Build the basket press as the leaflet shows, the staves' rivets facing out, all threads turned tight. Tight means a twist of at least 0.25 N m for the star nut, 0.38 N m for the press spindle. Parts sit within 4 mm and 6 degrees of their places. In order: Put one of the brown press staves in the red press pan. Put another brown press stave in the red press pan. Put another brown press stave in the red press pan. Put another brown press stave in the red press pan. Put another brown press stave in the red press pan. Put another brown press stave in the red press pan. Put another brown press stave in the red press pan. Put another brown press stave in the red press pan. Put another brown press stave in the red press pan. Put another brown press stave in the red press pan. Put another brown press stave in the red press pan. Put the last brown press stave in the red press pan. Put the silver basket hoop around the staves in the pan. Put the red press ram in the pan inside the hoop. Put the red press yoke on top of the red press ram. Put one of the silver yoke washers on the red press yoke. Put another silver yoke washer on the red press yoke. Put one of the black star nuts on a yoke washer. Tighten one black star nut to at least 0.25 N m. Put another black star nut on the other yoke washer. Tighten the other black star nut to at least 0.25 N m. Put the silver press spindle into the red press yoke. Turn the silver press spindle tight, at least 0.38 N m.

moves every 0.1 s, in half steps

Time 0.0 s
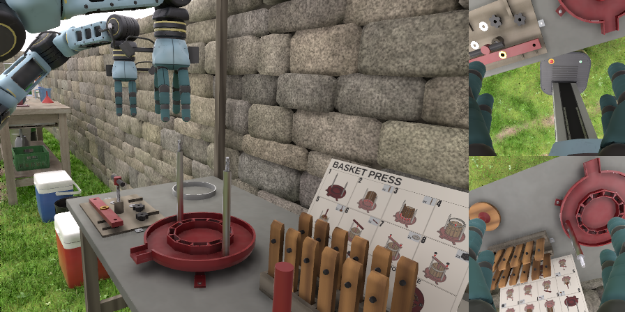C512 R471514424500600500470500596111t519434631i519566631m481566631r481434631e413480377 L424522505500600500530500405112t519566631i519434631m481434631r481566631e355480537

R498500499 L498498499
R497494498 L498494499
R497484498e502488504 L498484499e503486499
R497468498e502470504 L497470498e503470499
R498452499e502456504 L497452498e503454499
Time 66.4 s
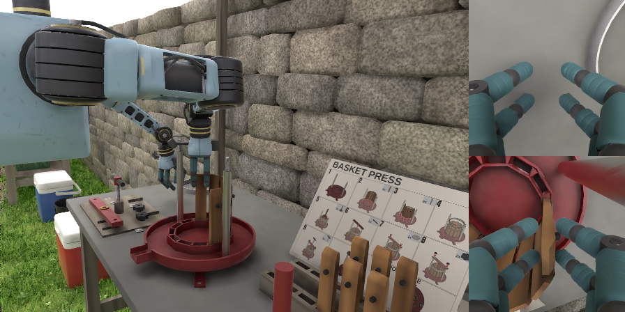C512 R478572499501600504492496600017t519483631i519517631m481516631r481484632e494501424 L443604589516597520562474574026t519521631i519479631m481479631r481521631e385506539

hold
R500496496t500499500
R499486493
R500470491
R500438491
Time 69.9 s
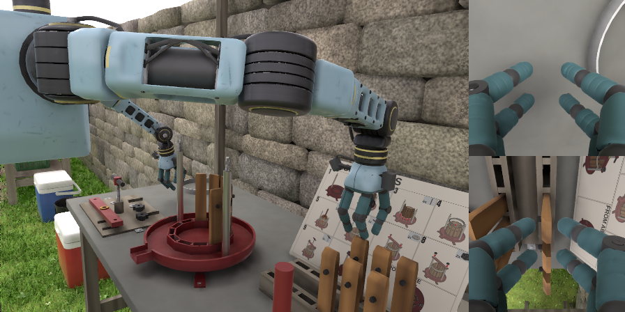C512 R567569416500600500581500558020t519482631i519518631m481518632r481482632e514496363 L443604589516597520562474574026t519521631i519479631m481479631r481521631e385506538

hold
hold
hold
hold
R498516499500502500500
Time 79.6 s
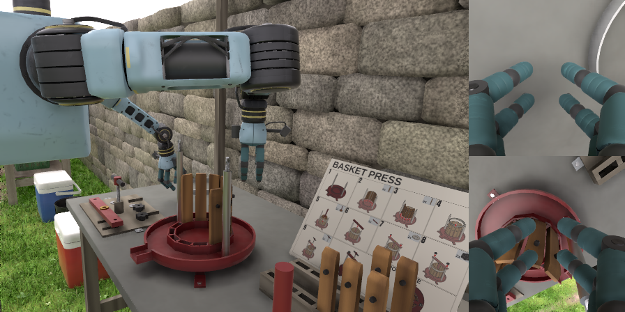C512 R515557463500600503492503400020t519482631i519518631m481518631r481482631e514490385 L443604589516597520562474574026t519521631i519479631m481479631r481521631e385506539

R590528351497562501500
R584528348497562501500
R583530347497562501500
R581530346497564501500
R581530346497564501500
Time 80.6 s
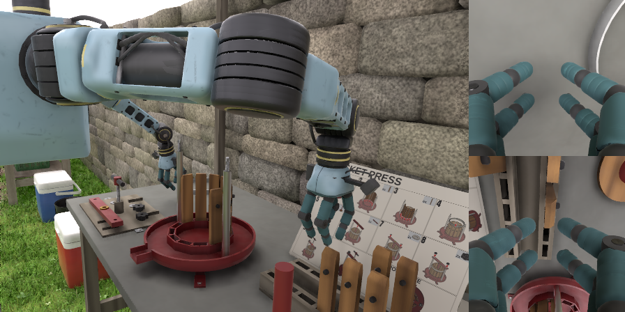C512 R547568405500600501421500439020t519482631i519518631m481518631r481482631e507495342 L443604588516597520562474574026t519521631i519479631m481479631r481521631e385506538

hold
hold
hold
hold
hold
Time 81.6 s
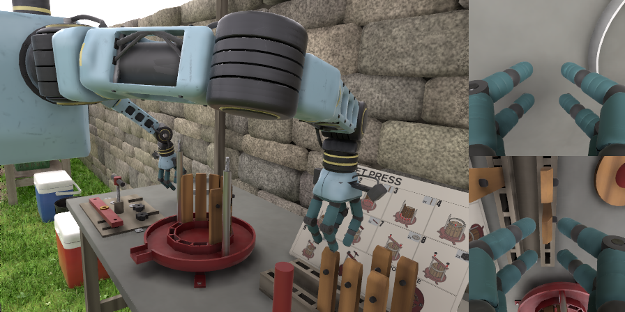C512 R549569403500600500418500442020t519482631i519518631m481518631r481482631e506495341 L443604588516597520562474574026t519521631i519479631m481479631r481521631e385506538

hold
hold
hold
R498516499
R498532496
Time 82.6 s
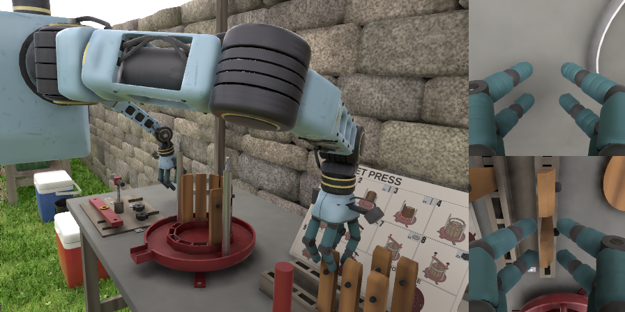C512 R549579403500600500418500442015t519484631i519516631m481517631r481484631e507498343 L443604588516597520562474574026t519521631i519479631m481479631r481521631e385506538

Rt500505500i500494500m500496500r500504500
Rt500505500i500494499m500496500r500504500
Rt500505500i500494499m500496500r500504500
Rt500500499i500499499m500496500r500504500
Rt500502499i500496499m500498499r500502499
Rt500504498i500493497m500495498r500505498
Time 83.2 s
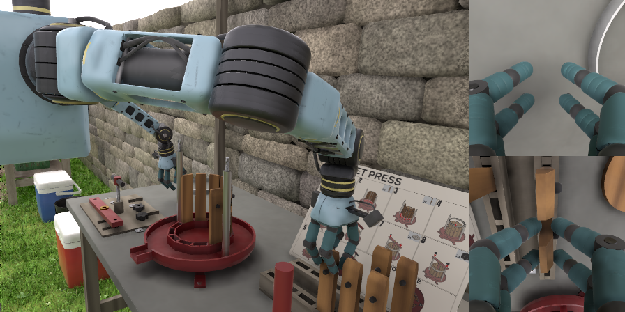C512 R549580402500600500418500442008t519488631i519512631m481513631r481488631e507498343 L443604588516597520562474574026t519521631i519479631m481479631r481521631e385506538

Ri500494498m500496498r500504498
hold
R498496499
R498480499
R498460499
R498428499
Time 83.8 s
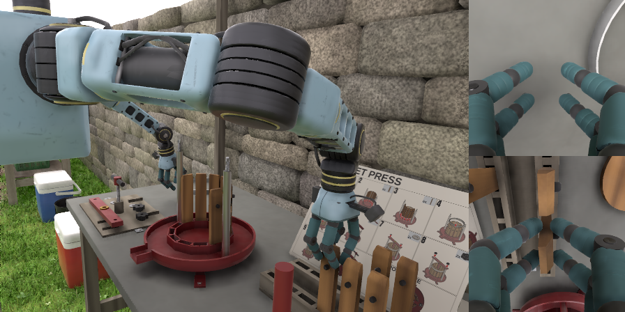C512 R549577402500600500418500442006t519488631i519511631m481513631r481488631e507497343 L443604588516597520562474574026t519521631i519479631m481479631r481521631e385506538

R492406502
R468406516499508502500
R435424534499516502500
R398448554499528502500
R371468569499534502500e505486515
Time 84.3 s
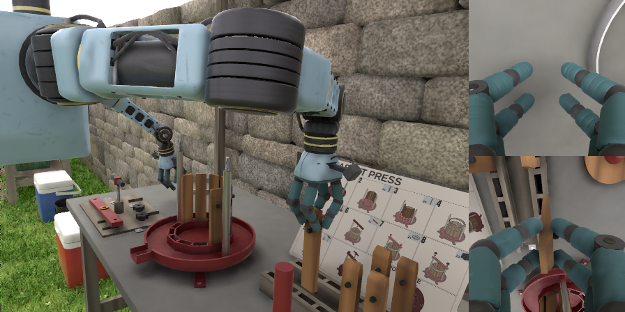C512 R538561409500600500413500451006t519488631i519511631m481513631r481488631e505494340 L443604588516597520562474574026t519521631i519479631m481479631r481521631e385506538

R354480578499540502500
R348484581501540503500
R347486583500542504500
R346488585501542505500
R347488588501542505500e532486597
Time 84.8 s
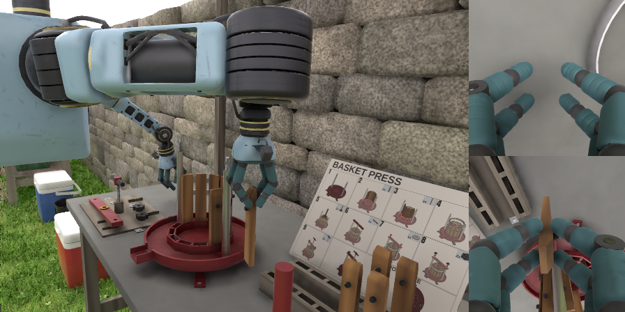C512 R508558426499600500403499477006t519488631i519511631m481513631r481488631e510492348 L443604589516597520562474574026t519521631i519479631m481479631r481521631e385506539

R348488589501542503500
R351490592501542503500
R359494599501542503500
R375500615502542504500
R392506629502542504500
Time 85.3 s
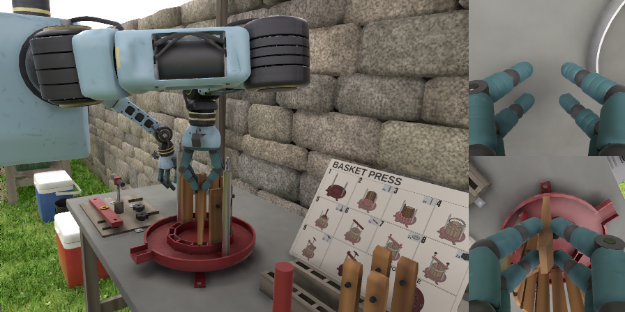C512 R481557447499600500400499506006t519488631i519511631m481513631r481488631e515490375 L443604589516597520562474574026t519521631i519479631m481479631r481521631e385506539

R404510644502542504500
R415514649502542504500e453510664
R422516653505540503500
R430516647505538503500
R442512621506532501500
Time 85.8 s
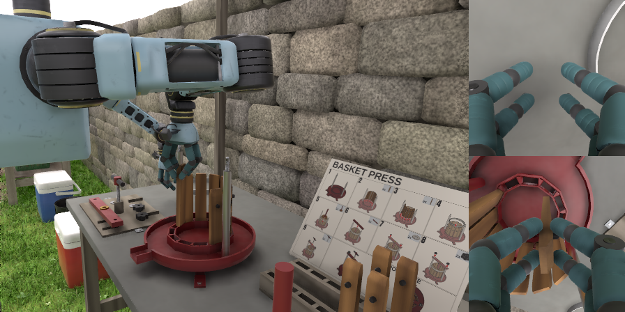C512 R466560478497600501406497534006t519488631i519511631m481513631r481488631e506492408 L443604589516597520562474574026t519521631i519479631m481479631r481521631e384506539

R457510588504524500500
R473510551504516500500
R486510524
R496508507
hold
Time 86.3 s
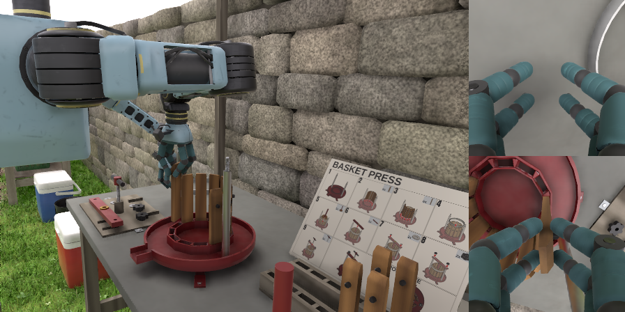C512 R462562487498600503409497542006t519488631i519511631m481513631r481488631e499494418 L443604589516597520562474574026t519521631i519479631m481479631r481521631e384506539

hold
Rt499503499i500494498m500495498r500504498
hold
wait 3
R500498496
hold
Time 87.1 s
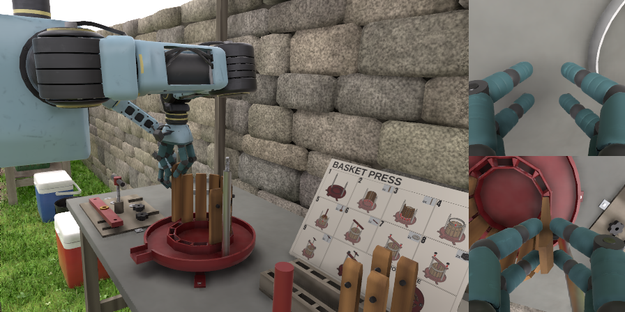C512 R462562487497600503409496542006t518488631i519511631m481513631r481488630e499494418 L443604589516597520562474574026t519521631i519479631m481479631r481521631e384506539

hold
hold
R501504503499506502500
R502508508498510503500
R502518508
R502526504
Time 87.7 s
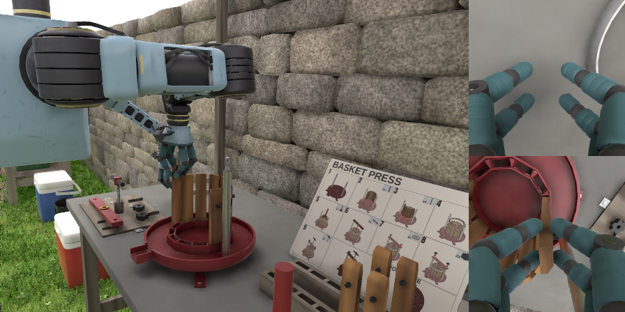C512 R462563488496600502411496546006t518488631i519511631m481513631r481488630e498495419 L443604589516597520562474574026t519521631i519479631m481479631r481521631e384506539

R502532501
R501532498
R499522497
R499512497500500500500
hold
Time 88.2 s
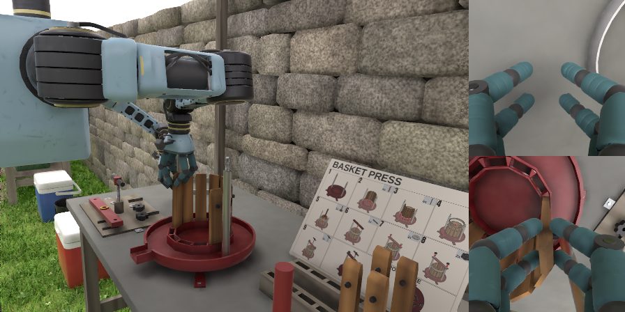C512 R463569488496600502411496546006t518488631i519511631m481513631r481488630e498498420 L443604589516597520562474574026t519521631i519479631m481479631r481521631e384506539

R499500497
hold
hold
R499510497
R498522496
R498524496
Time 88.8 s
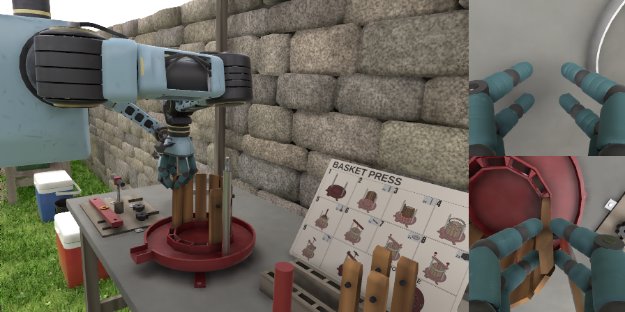C512 R462571488496600502411496546006t518488631i519511631m481513631r481488630e498499420 L443604589516597520562474574026t519521631i519479631m481479631r481521631e384506539

R499520497t500502499i500496498m500496498r500503499
Rt500501500i500499500m500499500r500501500
Rt500499500i500501500m500501500r500499500
R499502497t500497500i500504500m500503500r500497500
Rt500494500i500506500m500505500r500495500
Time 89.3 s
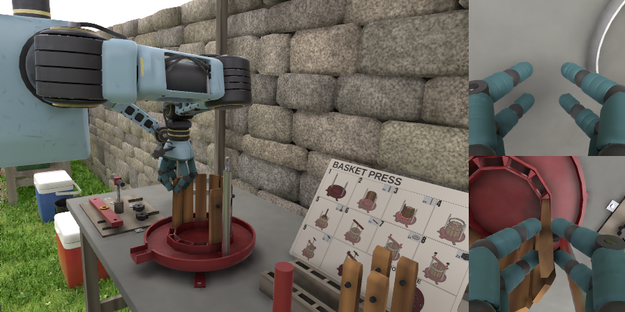C512 R462573488496600502411496546009t518486631i519512631m481515631r481486631e497500420 L443604589516597520562474574026t519521631i519479631m481479631r481521631e384506539

R499500497
Ri500505500m500502500r500498500
Rr500499500
R500498496
R502490497
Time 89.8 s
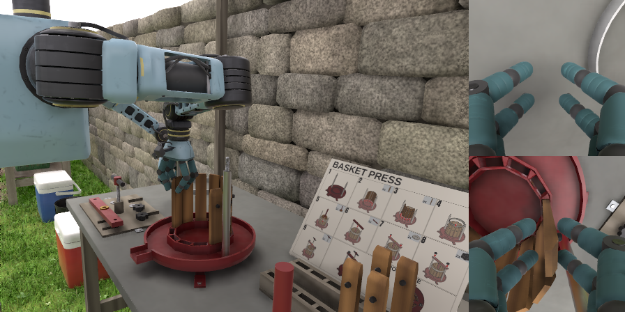C512 R462573488496600502411496546019t518482631i519518631m481518631r481483631e497500420 L443604589516597520562474574026t519521631i519479631m481479631r481521631e384506539

R505476496
R505442496m500501500
R503414490r500499500
R512412463500492500500
R526428430498484499500
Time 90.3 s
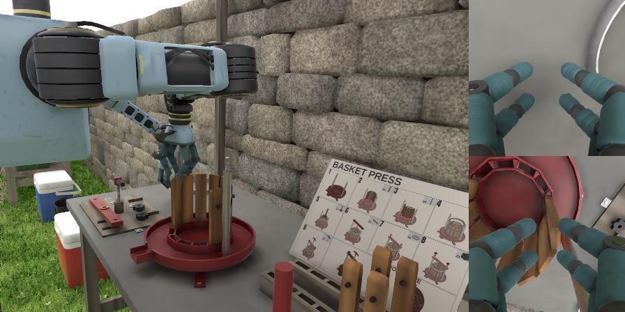C512 R464560486496600502411495544019t518482631i519518631m481518631r481482631e500495418 L443604589516597520562474574026t519521631i519479631m481479631r481521631e384506539

R543454391498474499500
R556472361498468499500
R561486344498464499500
R563492338498462499500
R569496342497460498500
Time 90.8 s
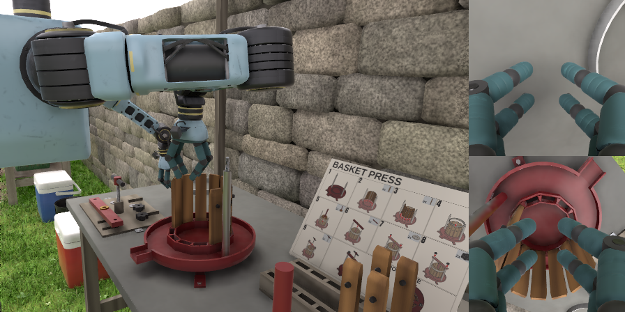C512 R475555458497600502403496523019t518482631i519518631m481518631r481482631e512490393 L443604589516597520562474574026t519521631i519479631m481479631r481521631e384506539

R581500350497460498500
R600506366497460498500e507498338
R617512380497460498500
R630516390498460499500
R636518395498460499500
